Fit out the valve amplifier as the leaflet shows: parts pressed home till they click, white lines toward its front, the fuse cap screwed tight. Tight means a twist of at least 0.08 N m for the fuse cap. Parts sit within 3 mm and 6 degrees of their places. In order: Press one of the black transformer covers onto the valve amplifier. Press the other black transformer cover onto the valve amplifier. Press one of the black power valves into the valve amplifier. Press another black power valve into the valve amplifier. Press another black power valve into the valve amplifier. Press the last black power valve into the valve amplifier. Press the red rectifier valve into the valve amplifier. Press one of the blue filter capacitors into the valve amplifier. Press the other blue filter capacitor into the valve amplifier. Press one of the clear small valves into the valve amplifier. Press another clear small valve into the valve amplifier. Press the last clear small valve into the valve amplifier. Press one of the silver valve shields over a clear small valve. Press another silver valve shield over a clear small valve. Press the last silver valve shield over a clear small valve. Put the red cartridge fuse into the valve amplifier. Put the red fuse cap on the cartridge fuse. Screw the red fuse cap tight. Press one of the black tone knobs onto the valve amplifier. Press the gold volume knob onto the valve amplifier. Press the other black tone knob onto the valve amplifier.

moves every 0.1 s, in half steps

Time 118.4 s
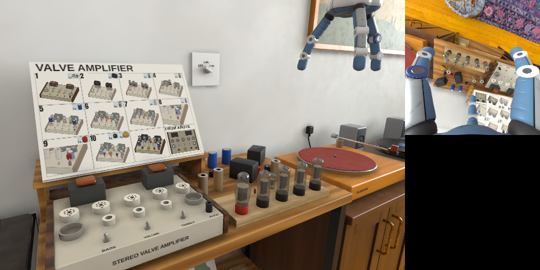C514 R569497377500600499404500470142t500418647i571541647m429541647e639453340

R498502496
R498498496
R496486495e502484499
R497470497e502466499
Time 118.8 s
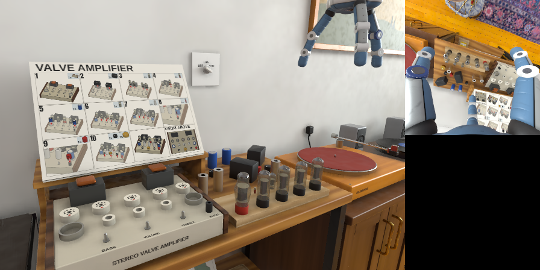C514 R569494377500600499404500470142t500418647i571541647m429541647e639452341

R499458498e503458501
R499452498e501460502
R498454496e501460502
R498462496e502460499
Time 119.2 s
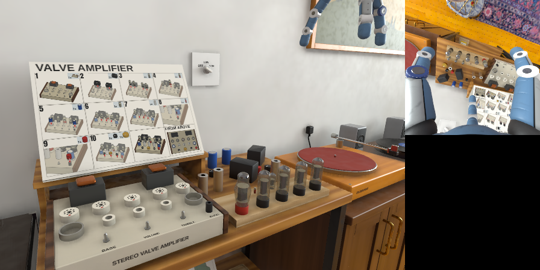C514 R569483376500600499404500471142t500418647i571541647m429541647e639443341

R499464498e502460499
R498464496e503460501
R498464496e503460501
R498464496e502460499
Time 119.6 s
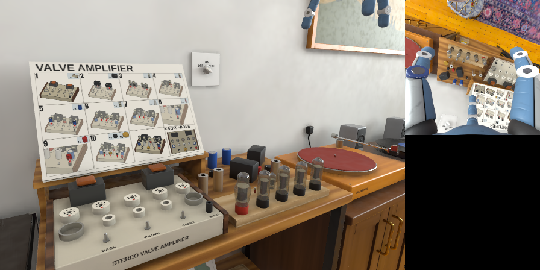C514 R569475376500600499404500470142t500418647i571541647m429541647e639434341

R499472498e504460498
R498486496e504470498
hold
hold
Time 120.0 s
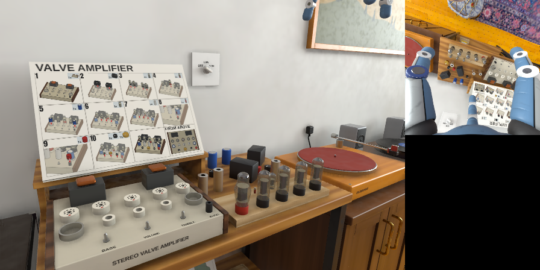C514 R569472376500600499404500470142t500418647i571541647m429541647e639428340

hold
hold
hold
B502504502
B506512506
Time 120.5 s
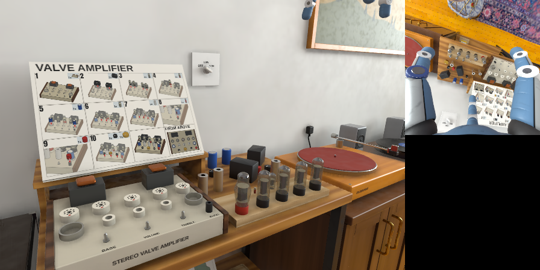C514 R568471376500600499405500470142t500418647i571541647m429541647e639428341

B512523511
B517533516
R500504504 B521540519
B525547522
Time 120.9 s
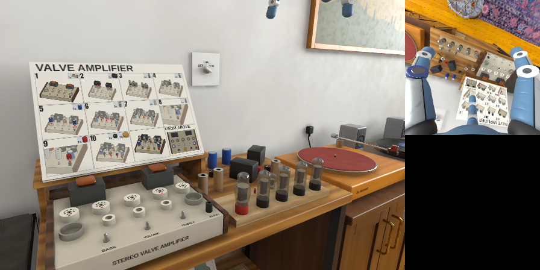C514 R551472374500600499406500466142t500418647i571541647m429541647e623428342

B527552525
B528555527
B529556528
B528555527
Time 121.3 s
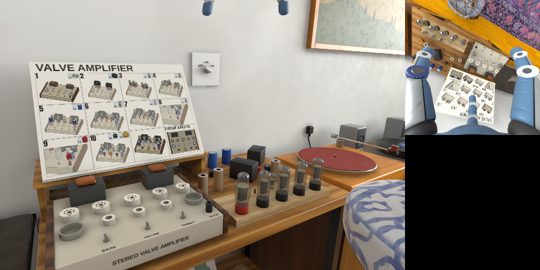C514 R515472369501600499409500458142t500418647i571541647m429541647e594428343

B526551524
B523546522
B518537519
B512524509
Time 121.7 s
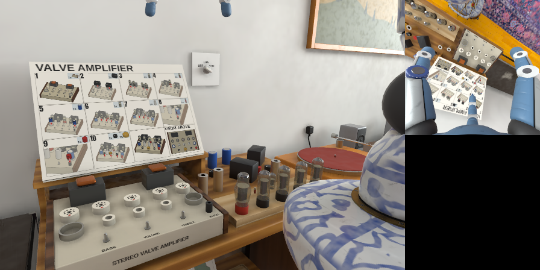C514 R493472367500600498412500452142t500418647i571541647m429541647e573427341

B506516507
hold
hold
hold
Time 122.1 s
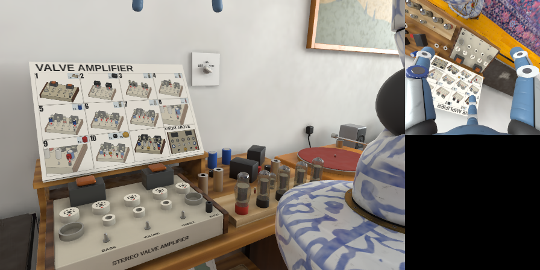C514 R489471363500600499413500451142t500418647i571541647m429541647e569427340

hold
hold
hold
hold
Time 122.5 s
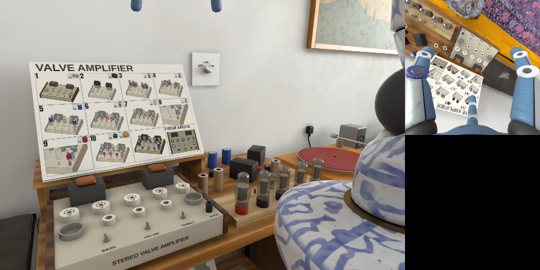C514 R489472363501600499413500451142t500418647i571541647m429541647e569427340

hold
hold
hold
R509512507t500503500i497498500m503498500
R516522517503500501500t500509500i492496500m508496500
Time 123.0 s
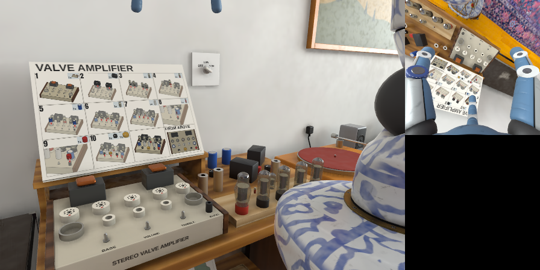C514 R489473364501600499413500451142t500419647i570540647m430540647e569427340

R523532529503504501500t500512500i490494500m510494500
R529544540501506502500t500510500i491495500m509495500
R537556554500512500500t500508500i491495500m509495500
R543564562500518500500t500506500i491495500m509495500
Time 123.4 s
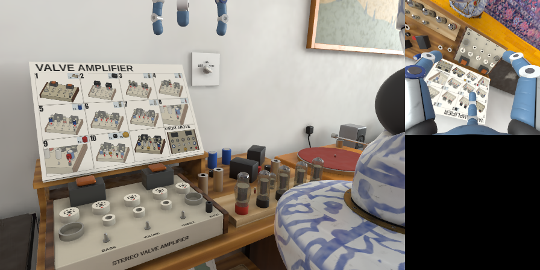C514 R494480372500600500411500454122t500431647i560534647m440534647e574426339

R546568563500524500500t500505500i491495500m509495500
R546568563502528499500t500506500i491495500m509495500
R544566564503530501500t500507500i491494500m509494500
R546566563503530501500t500508500i491494500m509494500
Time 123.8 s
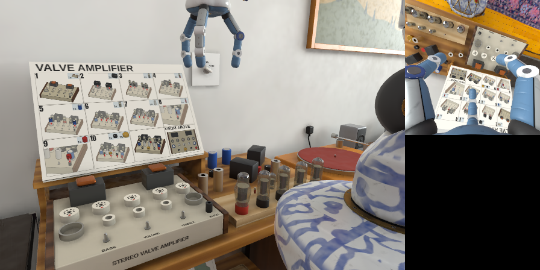C514 R503495387500600500404500472101t500438647i549528647m451528647e576426339

R546566563502532499500t500508500i496498500m504498500
R546568563500532500500t500508500i496498500m504498500
R544568564500530500500t500508500i497498500m503498500
R544568564502530499500t500497500i498499500m502499500
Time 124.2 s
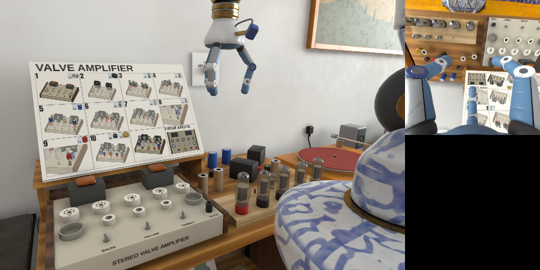C514 R513510401500600499400500496084t500448647i542525647m457525647e573427344

R544568564502530499500t500507499i485492497m515492497
R544568564503530501500t500502500i499499500m501499500
R544566564503532501500t500505500
R546566563502532499500t500501500i506503501m494503501
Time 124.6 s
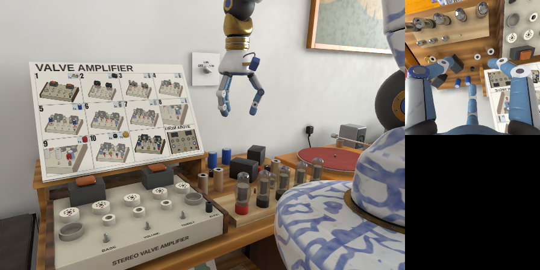C514 R523527418500600499403500522073t500453647i537521647m463521647e568429353

R545568566502530499500
R545568566503530501500
R544570564503530501500
R540572559502526499500
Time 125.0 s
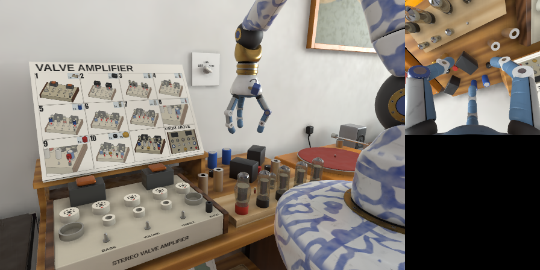C514 R533542433500600499410500544076t500454647i540523647m460523647e563434366

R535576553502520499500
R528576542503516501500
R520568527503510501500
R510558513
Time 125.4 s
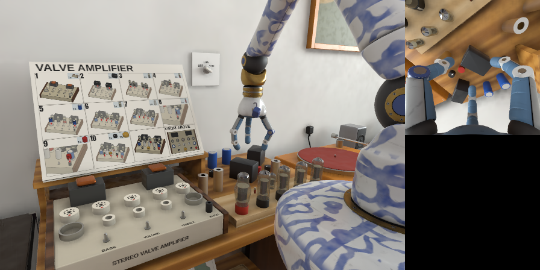C514 R539558443500600499417500555076t500454647i540523647m460523647e559441379

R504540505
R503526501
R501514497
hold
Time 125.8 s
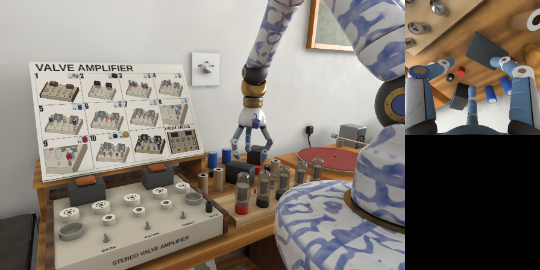C514 R540565444500600500417500555076t500454647i540523647m460523647e558444383

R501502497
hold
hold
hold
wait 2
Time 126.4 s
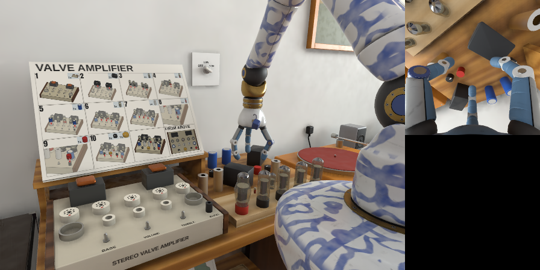C514 R539565444500600500417500555076t500454647i540523647m460523647e558444383

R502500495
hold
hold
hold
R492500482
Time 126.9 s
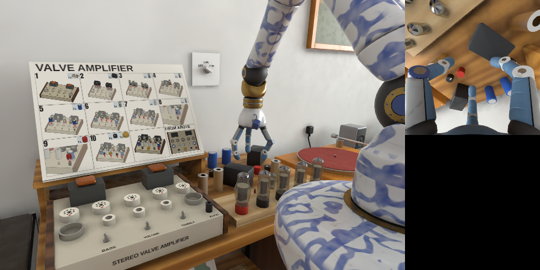C514 R540565444500600500417500555076t500454647i540523647m460523647e558444383

R484498466
R481498460
R481500460500498500500
R481500460
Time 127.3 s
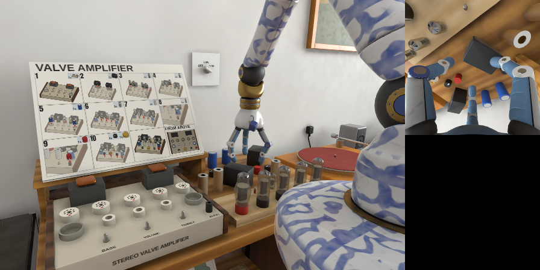C514 R535565436500600500416500555076t500454647i540523647m460523647e557442378

R483500464
R490500476
R498504490
hold
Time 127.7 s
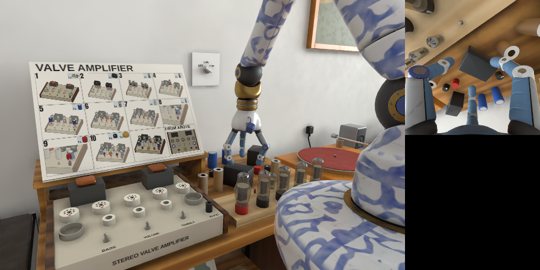C514 R533565431500600500416500554076t500454647i540523647m460523647e556440375

hold
hold
R498510501
R497518503
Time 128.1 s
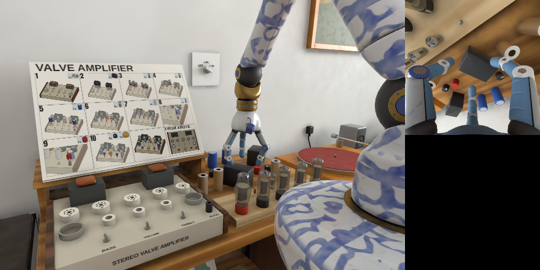C514 R533565431500600500416500554076t500454647i540523647m460523647e556441376

R498524501
R501528497
R503526497
R501520497
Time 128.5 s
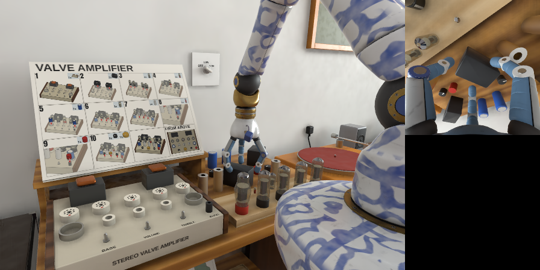C514 R532571432500600500416500555076t500454647i540523647m460523647e554444380

R501514497
R501508497
hold
hold
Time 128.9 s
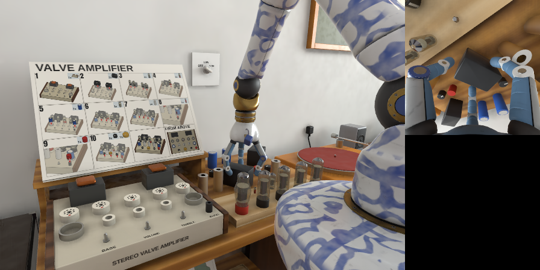C514 R532573432500600500416500554076t500454647i540523647m460523647e553445381

Rt500503500i497499500m503499500
Rt500505500i495498500m505498500
Rt500505500
Rt500505500i496497500m505497500
Rt500505500i496497500m505497500
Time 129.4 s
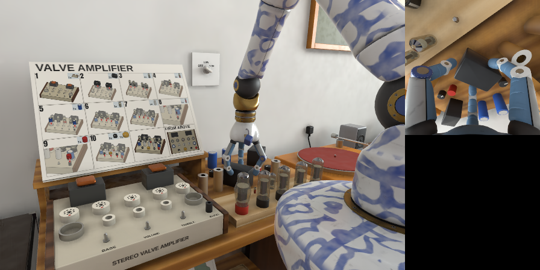C514 R532573432500600500416500554067t500458647i536521647m464521647e553445381

Rt500505500i495497500
Rt500505500i495497500m505497500
Rt500505500i499500500m500500499
Rt500505500
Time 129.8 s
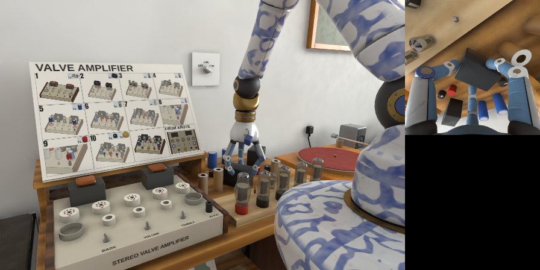C514 R532573432500600500416500554058t500464647i533519647m467519647e553445381

Rt500507498i490494497m510494497
Rt500519493i473484488m528484489
Rt500530486i460477477m540477478
Rt500532484i458477473m542477474
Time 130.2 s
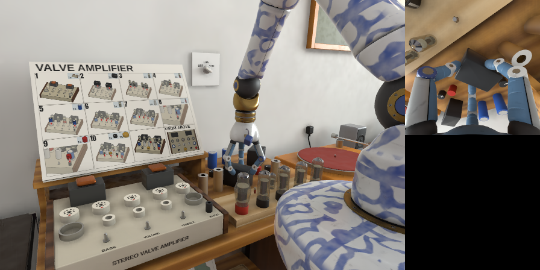C514 R532573432500600500416500554053t500468646i531517646m469517646e553445381

Ri458478474
hold
hold
R503488497t500529486e484518513
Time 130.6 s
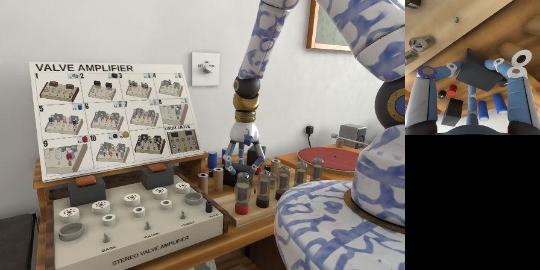C514 R532573432500600500416500554051t500469645i530517646m469517646e553445381

R503476497
R501458497
R502442499
R499426498i458479474m542479475
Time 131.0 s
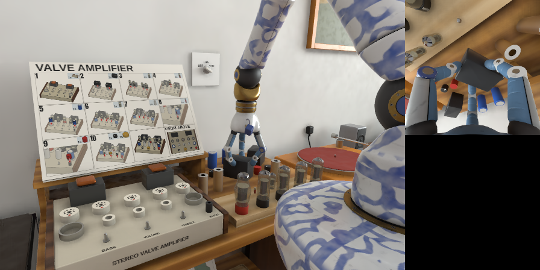C514 R532566432500600500416500554051t500469645i530517646m469517646e555441375

R494420492500498500500
R479426476500494500500
R459440463500490500500
R439456447500482500500
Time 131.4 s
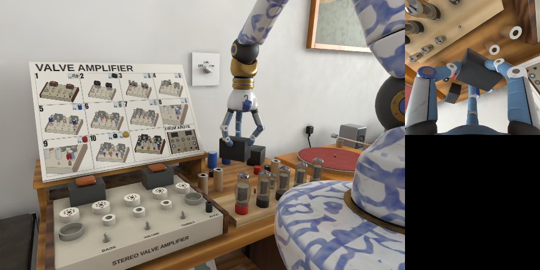C514 R527549428500600500414500551051t500470645i530517646m469517646e559434365

R424470436500472500500
R417480430500466500500
R416486429498464501500
R415490431498464501500
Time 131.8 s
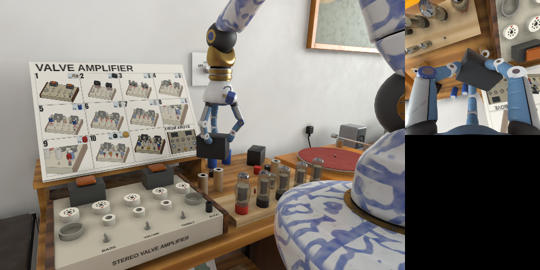C514 R510543413500600500404500529051t500470645i530517646m469517646e558433358

R410490435500464500500i457480473m542480474
R408490439500464500500
R405490444500464500500
R404490451498462501500
